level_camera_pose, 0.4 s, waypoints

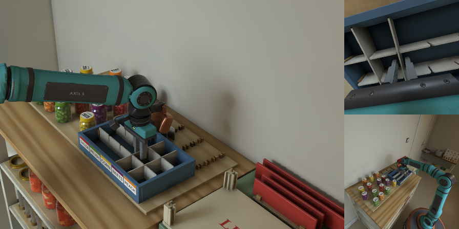R -76 881 1183, 0 100 0, -63 0 78, 20. Camera 946, 2 53 85, 100 -3 0
R481720546500600500437500578020

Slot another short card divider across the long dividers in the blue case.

R481712547500600500439500579020
